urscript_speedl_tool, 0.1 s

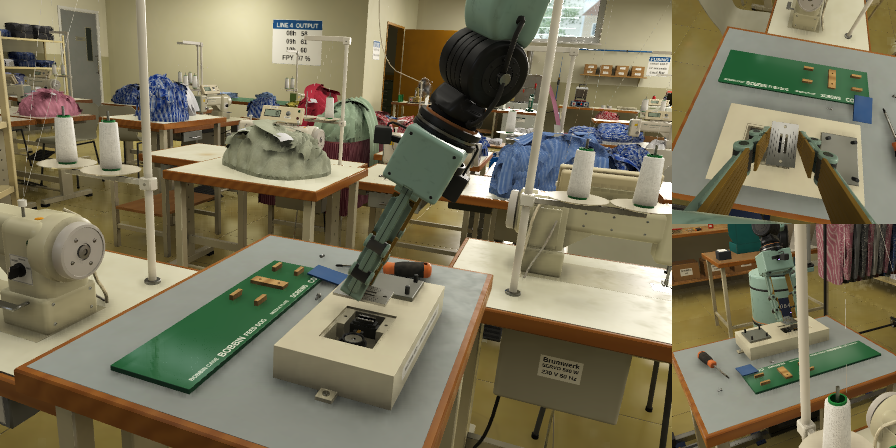R 58 299 763, -38 92 14, 34 0 94, 53. Base. Camera 417, 2 28 96, 100 -5 0

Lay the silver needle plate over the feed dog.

speedl(in_tool([-0.032, -0.008, 0.060, 0.02, -0.02, 0.05]), a=5)
rq_move(192)
set_base([0.000, 0.000, 0.00])
